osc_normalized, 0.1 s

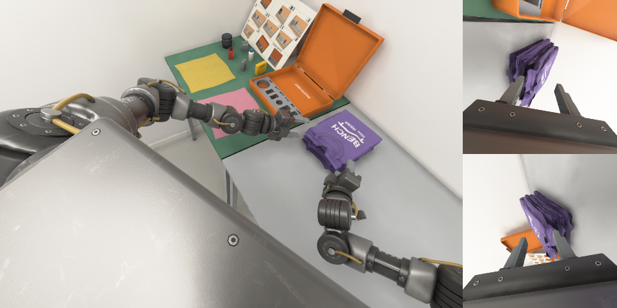R 574 -80 110, 94 7 -33, -34 13 -93, 52. L 646 114 111, 68 -66 -33, 34 -13 93, 62. Base. Camera 106 40 716, 42 31 -86, 59 -81 0

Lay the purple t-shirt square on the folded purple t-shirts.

[-0.019, -0.017, 0.056, 0.029, 0.039, 0.027, -0.46, -0.007, 0.019, 0.054, 0.014, 0.044, -0.006, -0.45, 0.000, 0.000, 0.000]
